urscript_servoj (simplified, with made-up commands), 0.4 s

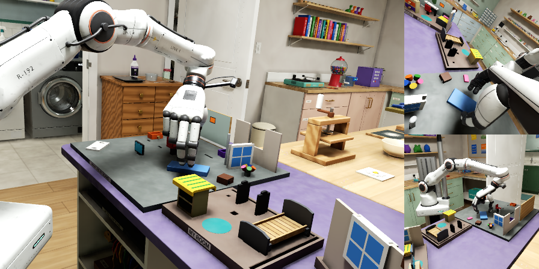R joints -55 50 54 -71 142 99, 460 443 63, 0 -2 -100, -16 -99 2, 66, tips 21 23 176, 34 110 178, 9 110 178, -14 57 94, -30 55 85. Torso joints 403. Base. Camera 473 -488 378, 2 97 -26, 100 1 10
servoj([-0.9679, 0.8803, 0.9440, -1.2463, 2.4726, 1.7248])
rq_move(132)
set_thumb([0.021, 0.023, 0.176])
set_index([0.034, 0.110, 0.178])
set_middle([0.009, 0.110, 0.178])
set_ring([-0.014, 0.057, 0.094])
set_little([-0.030, 0.055, 0.085])
set_torso([0.403])
set_base([0.000, 0.000, 0.0000])

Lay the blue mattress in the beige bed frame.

servoj([-0.9672, 0.8816, 0.9584, -1.2179, 2.4375, 1.7542])
set_thumb([0.021, 0.023, 0.177])
set_base([0.000, 0.000, -0.0001])
